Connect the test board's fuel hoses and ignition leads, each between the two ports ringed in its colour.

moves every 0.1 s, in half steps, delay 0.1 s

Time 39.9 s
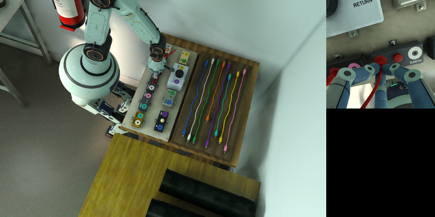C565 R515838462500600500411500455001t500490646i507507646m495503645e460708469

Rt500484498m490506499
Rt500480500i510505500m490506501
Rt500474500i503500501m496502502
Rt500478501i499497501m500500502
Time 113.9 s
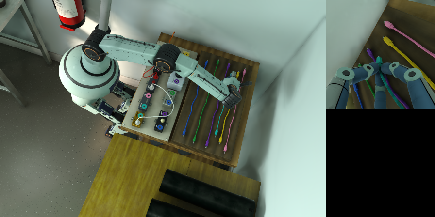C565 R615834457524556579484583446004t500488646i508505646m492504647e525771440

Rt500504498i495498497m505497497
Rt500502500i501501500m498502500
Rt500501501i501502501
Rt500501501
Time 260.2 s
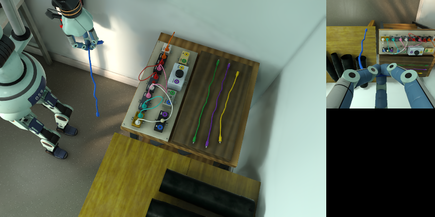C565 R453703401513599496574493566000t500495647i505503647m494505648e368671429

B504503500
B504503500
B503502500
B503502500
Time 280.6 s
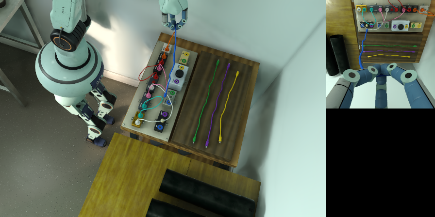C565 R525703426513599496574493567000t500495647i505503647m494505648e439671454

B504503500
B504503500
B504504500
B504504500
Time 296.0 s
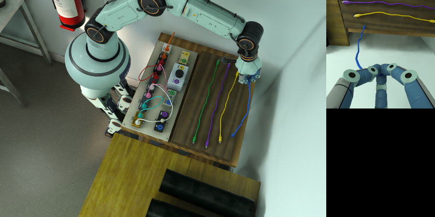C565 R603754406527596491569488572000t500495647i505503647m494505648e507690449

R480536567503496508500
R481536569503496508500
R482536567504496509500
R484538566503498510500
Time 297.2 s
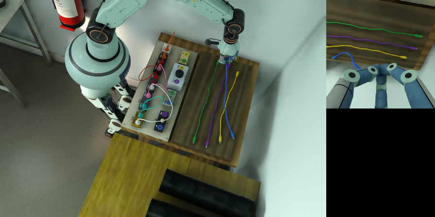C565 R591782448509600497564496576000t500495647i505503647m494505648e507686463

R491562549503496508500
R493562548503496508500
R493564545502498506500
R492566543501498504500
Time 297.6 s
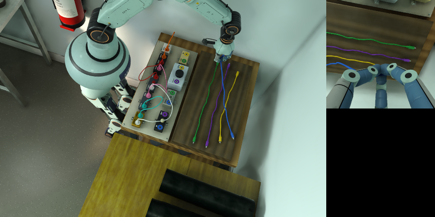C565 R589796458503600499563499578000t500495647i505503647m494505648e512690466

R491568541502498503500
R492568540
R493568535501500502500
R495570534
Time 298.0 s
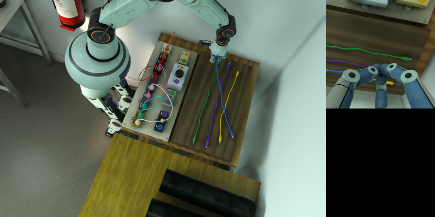C565 R587810467500600500562500579000t500495647i505503647m494505648e518695469

R495570534
R494572532
R494570529
R495564524
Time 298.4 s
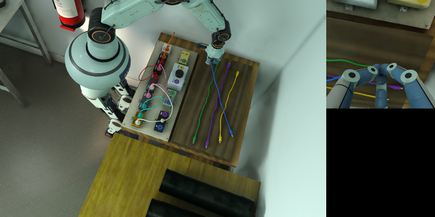C565 R586826475500600500562500578000t500495647i505503647m494505648e524702472

R496556518
R498542514
R498532511
R498522507
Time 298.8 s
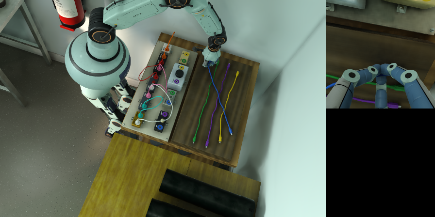C565 R585838479500600500562500579000t500495646i505503647m494505648e529709475

R498512504
R500506503
R500502500
hold
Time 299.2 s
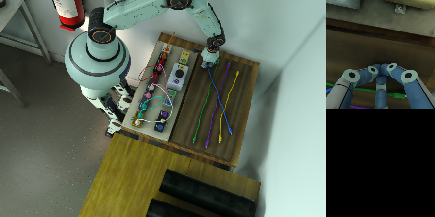C565 R585842480500600500562500578000t500495646i505503647m494505648e531711476

hold
Rt500522486i474484478m528482476
Rt500512492i484490487m518488485
Rt500492498i504502496m497500495
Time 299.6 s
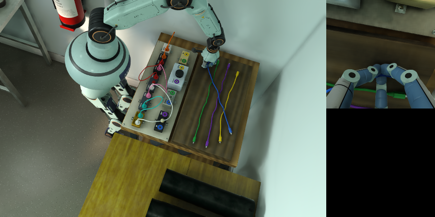C565 R585842480500600500562500578000t500495646i505503647m494505648e531711475

Rt500479500i518510500m483508499
Rt500477501i520512501m478511501
Rt500484501i516509502m484509502
Ri507504501
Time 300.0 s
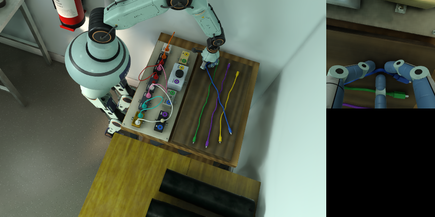C565 R585842480500600500562500579027t500477646i518510646m482510646e531711475

Rt500499500
hold
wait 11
R500498500
R500486500
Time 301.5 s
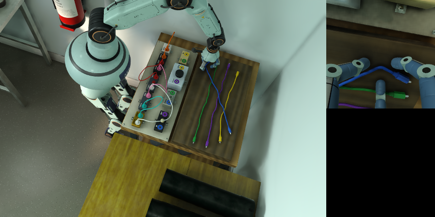C565 R585842480500600500562500579042t500471646i525514647m475515647e531711475

R500468500
R500442500
R500424500500506500500
R500418500500530500500
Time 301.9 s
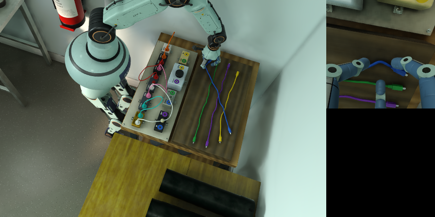C565 R585835480500600500562500578042t500471646i525514647m475515647e528706475

R500424497500554500500
R500432497501568502500
R502438496501574502500
R502444496501574502500
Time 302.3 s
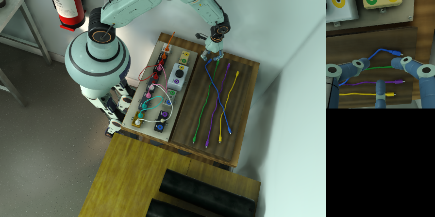C565 R585818480500600500585500552042t500471646i525514647m475515647e520697475

R502446496501576502500
R502448496500574500500
R502448496500576500500
R500450497501576502500
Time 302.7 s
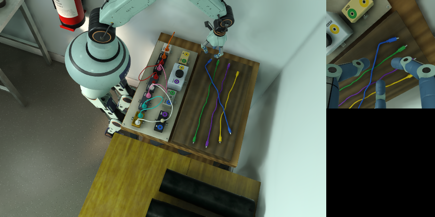C565 R585806479500600500600500498042t500471646i525514647m475515647e515692474

R502448496501574502500
R502448496500576500500
R502448496500576500500
R500450497501574502500
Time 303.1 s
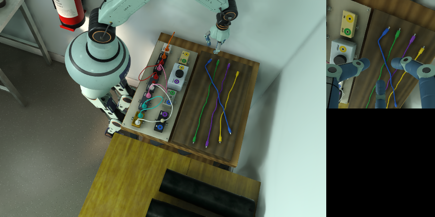C565 R586794478500600500583500444042t500471646i525514647m475515647e510688474

R503450498501574502500
R502456496500566500500
R502462496500554500500
R500472500500540500500
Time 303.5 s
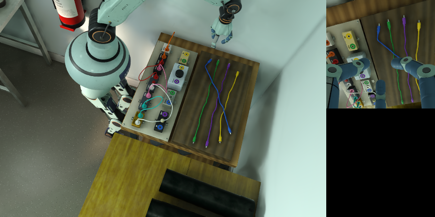C565 R586784477500600500543500410042t500471646i525514647m475515647e507686473

R500484500500528500500
R502490499500516500500
hold
hold
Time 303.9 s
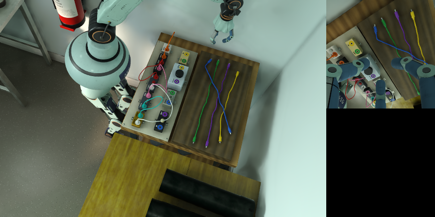C565 R586779477500600500521500402042t500471646i525514647m475515647e505685473

R498500501500500500500
hold
R500500500
R500502500
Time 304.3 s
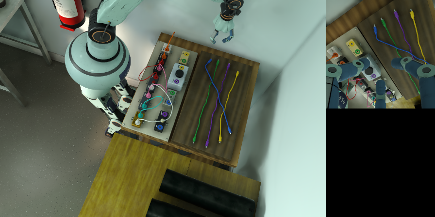C565 R586779477500600500520500402042t500471646i525514647m475515647e505685473

R498510501501500502500e502510499
R498524501e500526500
R496538501e497544500
R496542501e494554499
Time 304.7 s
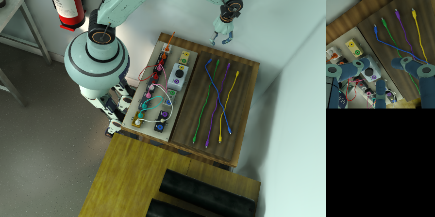C565 R586783477499600500520501402042t500471646i525514647m475515647e506687473

R498548501e497558500
R502548499e497554500
R503544498e497550500
R503538498e497548500
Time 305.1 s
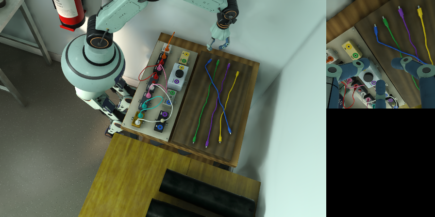C565 R585794477499600500520500402042t500471646i525514647m475515647e505699473

R502536499e497546500
R501538502e498546501
R503538500e498544501
R502542499e500544500
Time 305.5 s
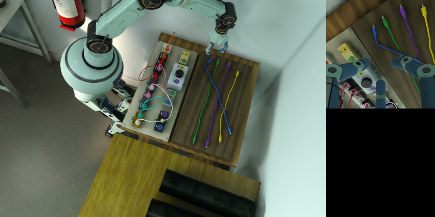C565 R586802477500600500520500402042t500471646i525514647m475515647e504709473

R500540500e500542500
R500542500e500542500
R500540500e500540500
R502540499e500540500
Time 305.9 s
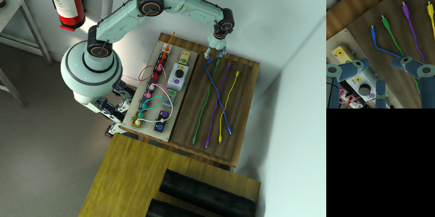C565 R586811477500600500520500402042t500471646i525514647m475515647e504719473

R502534499e499536498
R500524500e496532498
hold
R500500500499500498500
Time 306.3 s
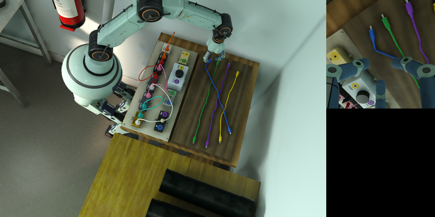C565 R586818477499600500520500402042t500471646i525514647m475515647e504727472

hold
hold
hold
R500502500t500490500i495497500m505497500
Rt500486502i496498501m504498501
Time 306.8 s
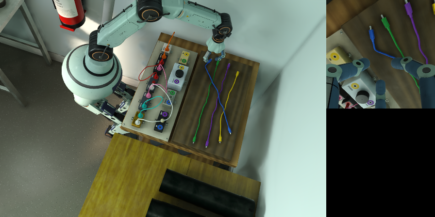C565 R586817477500600500520500402042t500471646i525514647m475515647e504727472

Rt500486502i496498501m504498501
Rt500487500i495497500m505497500
Rt500489499i494497499m506497499
Rt500490499i495497499m505497499
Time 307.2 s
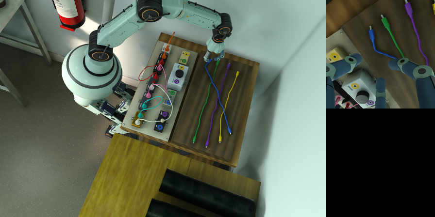C565 R586817477500600500520500402046t500454648i520512648m480512647e504727472

hold
Rm502499500
hold
hold
R500510503500512500500
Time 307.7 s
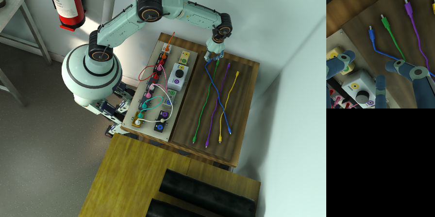C565 R586817477500600500520500402045t500445647i515509647m485509647e504727472

R499520506501526502500
R499528508501538502500
R499532508502548499500
R499534508502552499500
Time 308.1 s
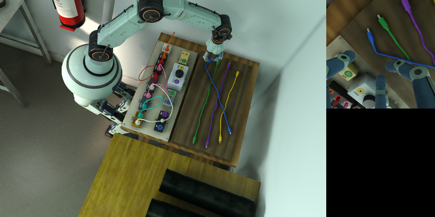C565 R586821478500600500503500400044t500445647i515509647m485509647e505728473

R499534508500550500500
R500536510501550502500
R500534510500548500500
R499530508500544500500
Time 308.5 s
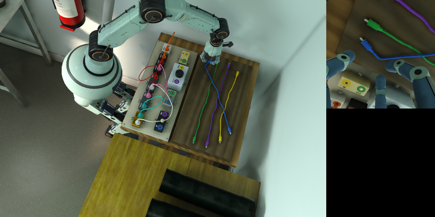C565 R586829480500600501465501406044t500445647i515509647m485509647e507729473

R499526508502536499500
R499518506502526499500
R500512503500518500500
R498506501500510500500
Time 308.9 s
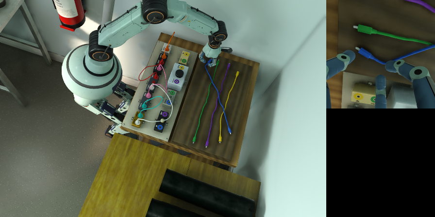C565 R586834482501600501441501420044t500445647i515509647m485509647e509731474

R498502501500504500500
R500500500
hold
hold
hold
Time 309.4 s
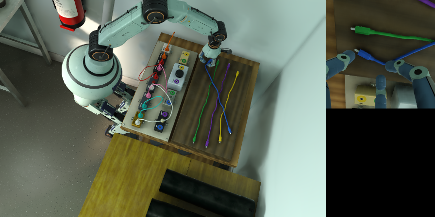C565 R586835482500600501437501423044t500445647i515509647m485509647e509731474

R501512502500502500500
R500524503
R500526503
R500522500
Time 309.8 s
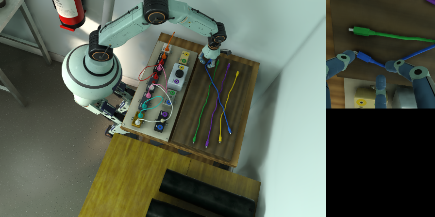C565 R586838482500600501436501423044t500445647i515509647m485509647e510732474

R501516502
R503512500
R501510502t500499499
R501508502t500499499
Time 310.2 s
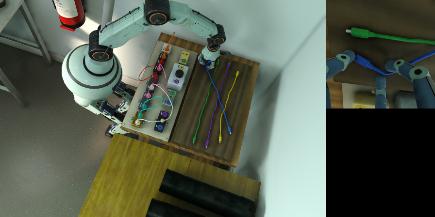C565 R586841482501600501436501423045t500444647i515509647m485509647e511733474

R501506502t500498499
hold
Rt500499501
Rt500501501
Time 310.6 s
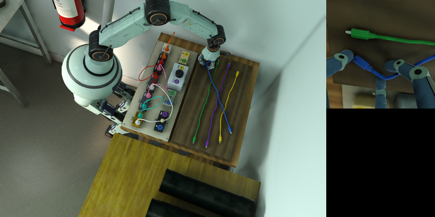C565 R586842483501600501436501423046t500442646i515509647m485509647e512734474

Rt500503502
Rt500505502
Rt500506501
hold
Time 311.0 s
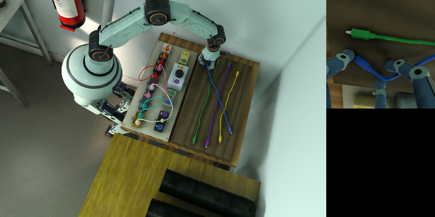C565 R586842483501600501436501423045t500444648i515509647m485509647e512734474

Rt500502499
Rt500498498
Rt500498498
Rt500496499
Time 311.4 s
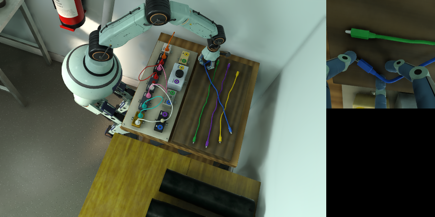C565 R586842483500600501436501423043t500446647i515509647m485509647e512734474

Rt500498500m499500500
Ri497498500
Rm503498500
Ri497499500
Ri497499500
